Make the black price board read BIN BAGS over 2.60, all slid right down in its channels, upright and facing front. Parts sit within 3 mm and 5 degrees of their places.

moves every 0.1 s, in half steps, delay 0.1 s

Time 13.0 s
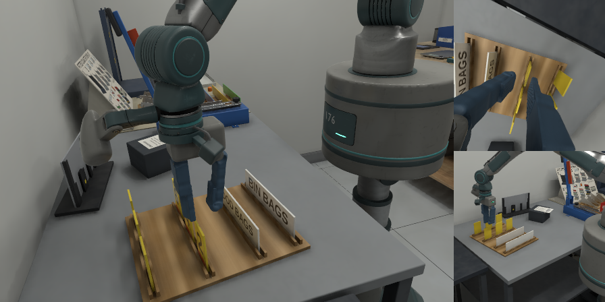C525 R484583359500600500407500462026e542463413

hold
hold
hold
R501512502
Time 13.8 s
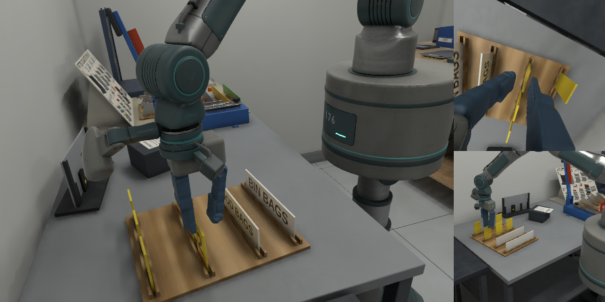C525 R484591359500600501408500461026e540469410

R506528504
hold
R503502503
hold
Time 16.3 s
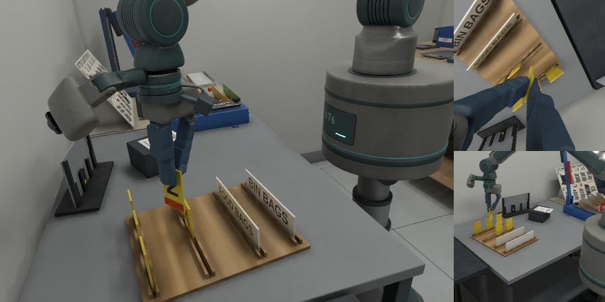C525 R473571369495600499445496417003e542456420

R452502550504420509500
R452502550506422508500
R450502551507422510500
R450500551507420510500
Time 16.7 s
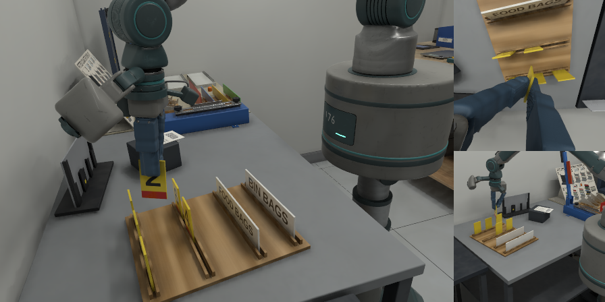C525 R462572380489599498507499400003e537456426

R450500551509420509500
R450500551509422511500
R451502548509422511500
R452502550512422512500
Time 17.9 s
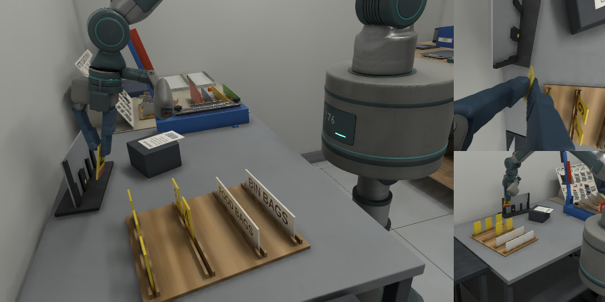C525 R428575412474596494596526508003e524463442

R442510552503490503500
R464504532
R481500517501500502500
R494498507
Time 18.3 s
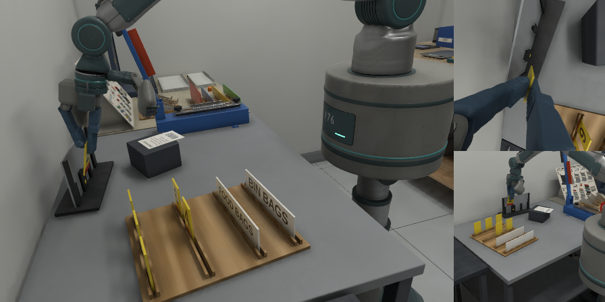C525 R417577421474596494595527516003e517472448

hold
hold
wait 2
R503496501500498500500
hold
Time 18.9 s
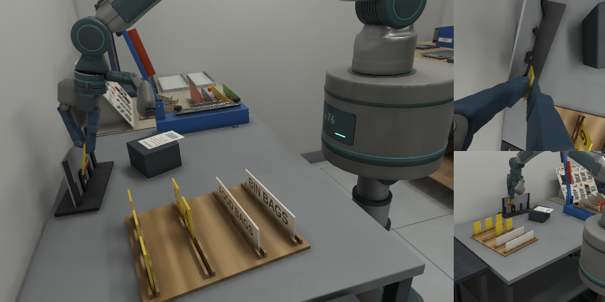C525 R416577422473596494595527516003e517473448

hold
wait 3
R504498498
R503498497
hold
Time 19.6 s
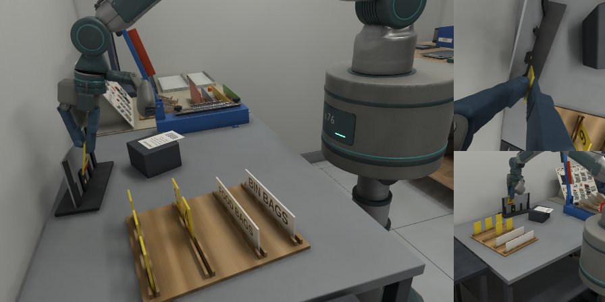C525 R416577421473596494595527517003e517473448

hold
hold
R490498498501500497500
R476498495502500495500
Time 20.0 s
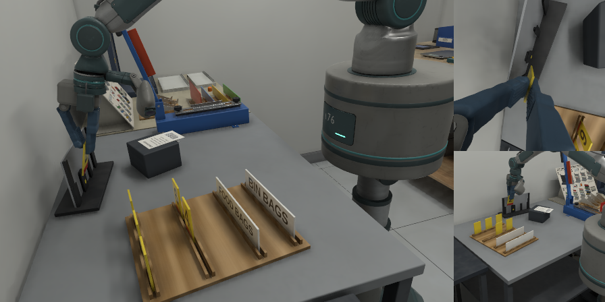C525 R416577421473596494595527517003e517473448

R471502493502500495500
R473502494
R479500496
R483500497500502500500
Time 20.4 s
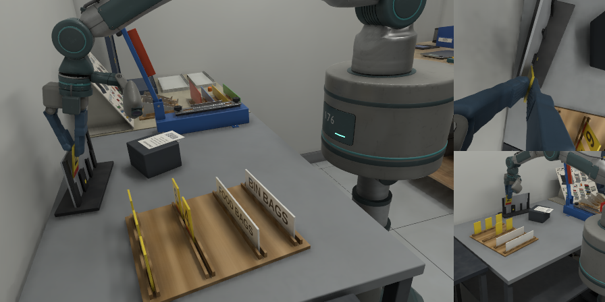C525 R409578420477597495596523517003e513487447

R483500497
R480502496
R483502497
R490502498500498504520
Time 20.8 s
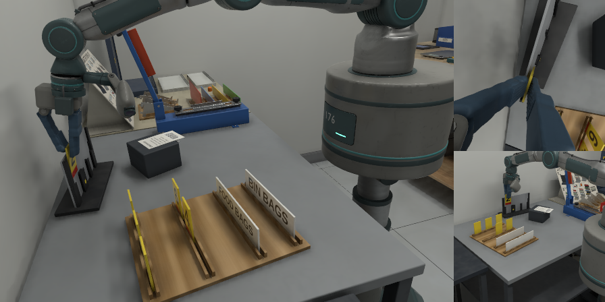C525 R407578419479598496596521516005e511495447

R496500500
hold
hold
hold
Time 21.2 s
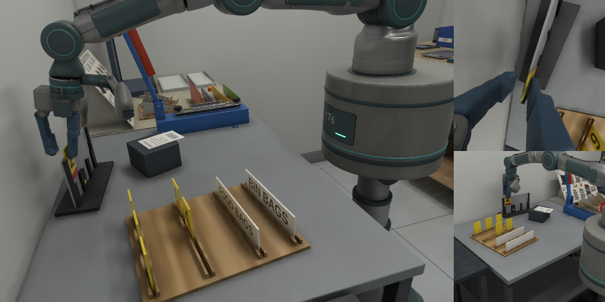C525 R407579419478598496596522517026e511497446

hold
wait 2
R500498500
R501506502
R501516502499500503500
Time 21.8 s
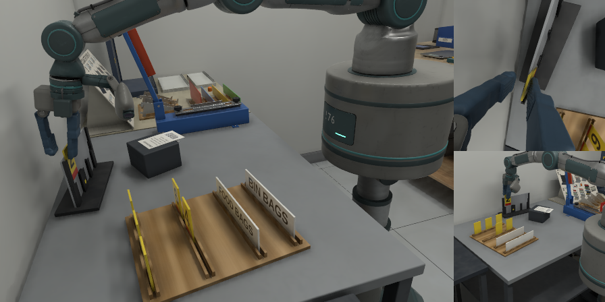C525 R406579419478597496596522517026e511497446

R501534502
R500546500
R500554500
R500552500
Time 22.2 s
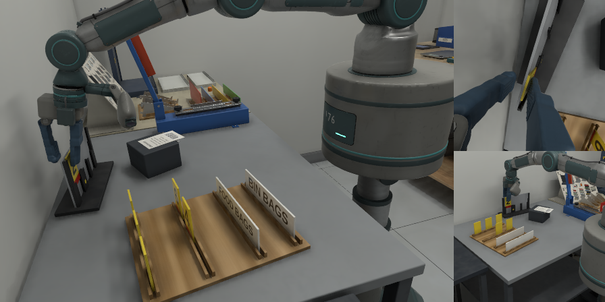C525 R407587419478597496596523517026e510502446

R500540500
R500528500
R500512500
hold
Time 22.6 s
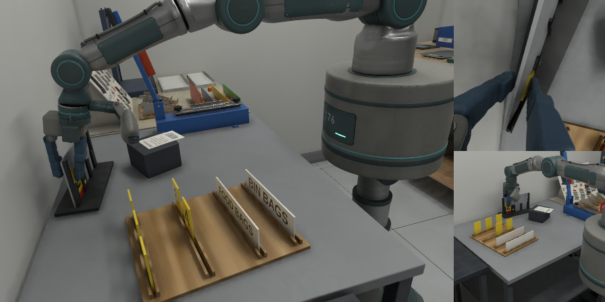C525 R407594419478597496596523517026e510507446

hold
hold
R510496502
R517486503
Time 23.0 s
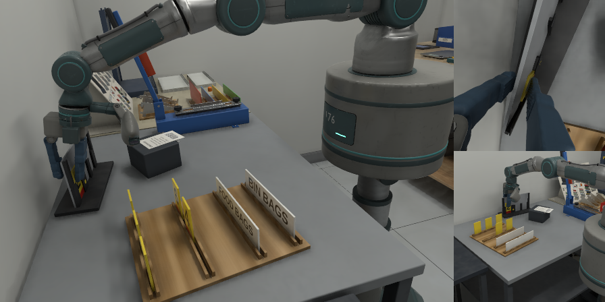C525 R406594419478597496596523517026e510508446

R519456503
R516428502
R512408501500502500500
R513408501499506498500
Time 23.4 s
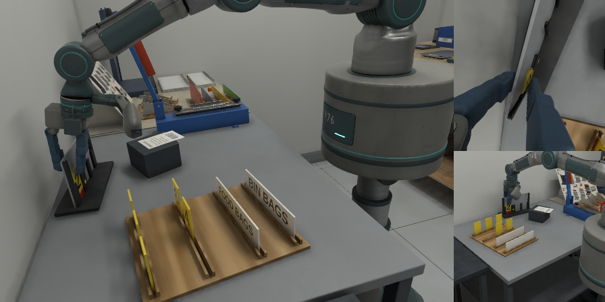C525 R409585419476597496596524517026e512490447

R523432496497520497500
R533462492491536495500
R546490486488556492500
R551500482487568491500
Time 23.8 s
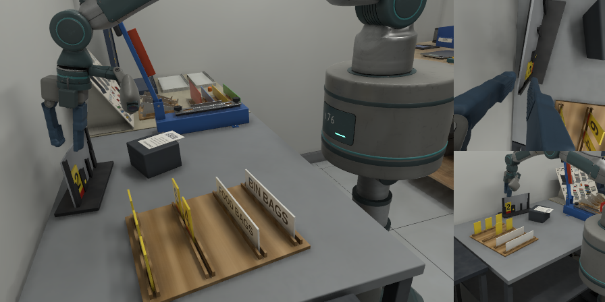C525 R412574418477597496597523503026e515481446

R558506478487574491500
R558506478487576491500
R559506480487578491500
R559506480487578491500
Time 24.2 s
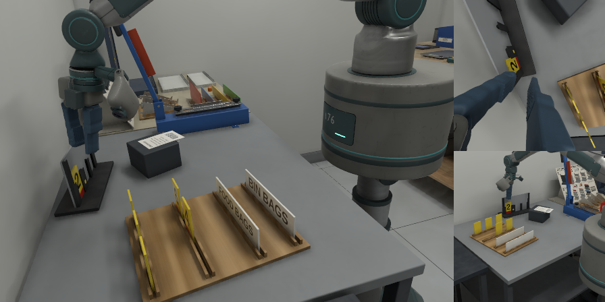C525 R424575414482598497583514446026e519471443

R558506478487576491500
R556506479490576492500
R557508481491578491500
R556506479491578491500
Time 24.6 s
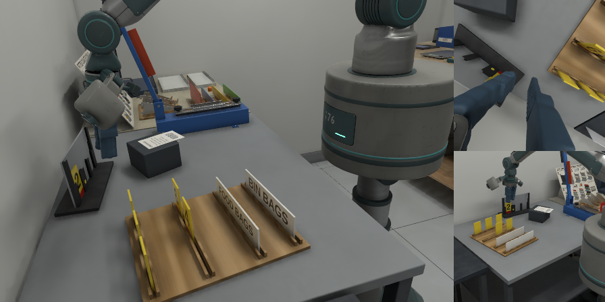C525 R434577410486599498548505413026e522467441

R556506479492578493500
R556506479492578493500
R559506480494576492500
R557506481494576492500
